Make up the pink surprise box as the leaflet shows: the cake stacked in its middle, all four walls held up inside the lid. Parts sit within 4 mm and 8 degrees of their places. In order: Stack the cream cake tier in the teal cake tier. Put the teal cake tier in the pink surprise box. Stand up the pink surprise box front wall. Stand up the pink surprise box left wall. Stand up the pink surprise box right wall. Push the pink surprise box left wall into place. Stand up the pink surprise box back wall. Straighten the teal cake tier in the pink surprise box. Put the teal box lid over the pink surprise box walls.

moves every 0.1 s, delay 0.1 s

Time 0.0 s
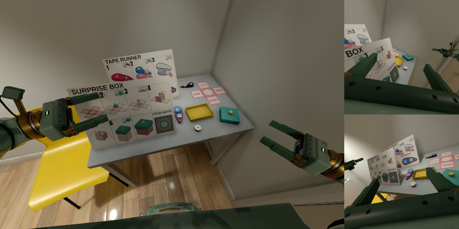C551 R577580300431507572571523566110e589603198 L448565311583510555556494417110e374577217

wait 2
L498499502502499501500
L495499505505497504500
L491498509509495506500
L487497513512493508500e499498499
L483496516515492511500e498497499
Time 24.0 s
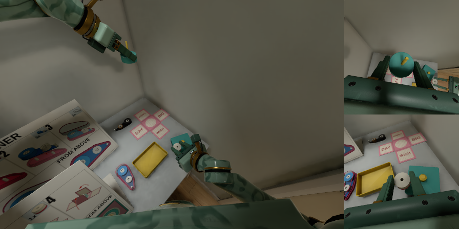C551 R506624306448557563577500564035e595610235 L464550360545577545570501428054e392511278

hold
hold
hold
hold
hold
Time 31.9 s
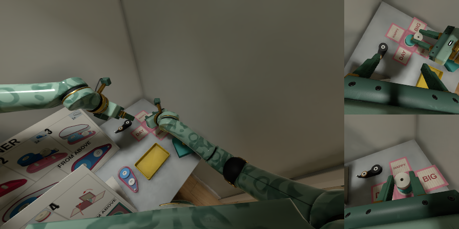C551 R470627353448557563577500564035e556606274 L448603332520589541589500455097e379532271

R495502504500499500500
R491504509
R493505508
R498505503
R500505499
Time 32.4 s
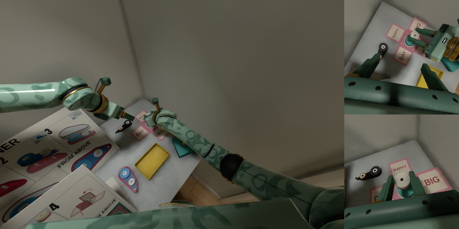C551 R468629356447558563577500564035e553604277 L448603332520589541589500455097e379532271

R500506499
hold
hold
hold
hold
hold
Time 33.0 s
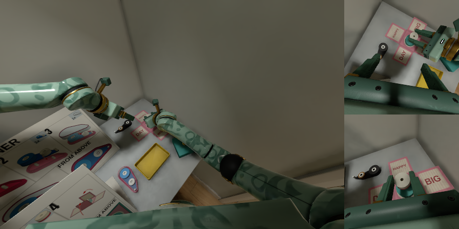C551 R468631356447557563577500564035e553604277 L448603332520589541589500455097e379532271

R500506500
R500513499
R500517499
R500516499
R500513499
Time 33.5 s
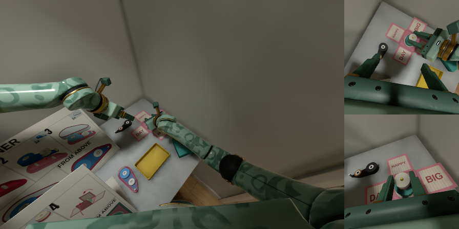C551 R468637356447558563577500564035e553604276 L448603332520589541589500455097e379532271

R500510499
Re498502497
R501501500
hold
hold
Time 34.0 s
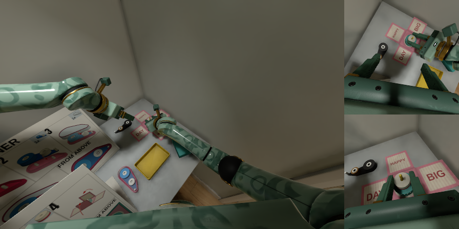C551 R468640356447557563577500564035e552605275 L448602332520589541589500455097e379532271

R501501500500500500531
hold
hold
hold
R504489494
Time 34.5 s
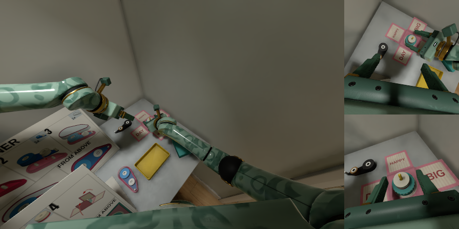C551 R468640356447557563577500564066e552605275 L448602332520589541589500455097e379532271

R513472484
R520462478500500500531
R522460477499500499500e520507489
R520472480496498496500e515503494
R519493482491496492500
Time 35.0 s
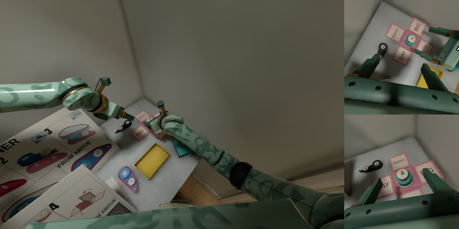C551 R476625347448558562576500565097e560608271 L448602332520589541589500455097e379532271

R519511484488494489500
R521519484487494487500
R520523485487494487500
R517527486488494488500
R510533492491496491500e500500501
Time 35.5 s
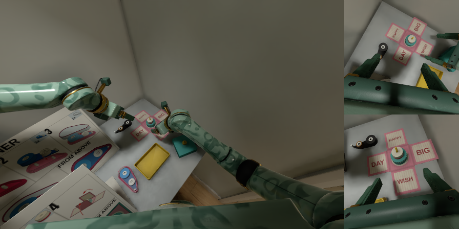C551 R486632339456579543569499572097e566607273 L448603332520589541589500455097e379532271

R502538499495498496500e495502498
R498532502
R498516502 L500499500
hold
hold
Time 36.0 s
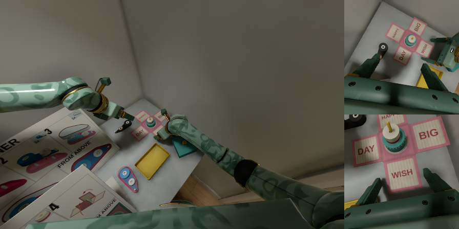C551 R487646338459584536567500574097e565607273 L448602332520589541589500455097e379532271

hold
R501502500
R501505500
R501506500500500499500
R501505500500500499493
R500505500
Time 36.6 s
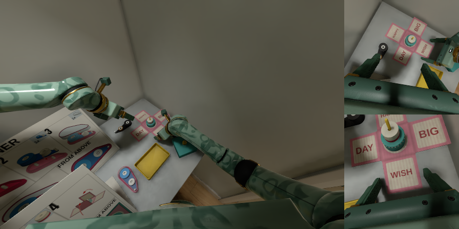C551 R487648339460584537567500574097e565607273 L448602333520589541589500455097e379532271

R500505499
hold
hold
R500505500500500499488 L503524502496505502500
L506547503492510505500
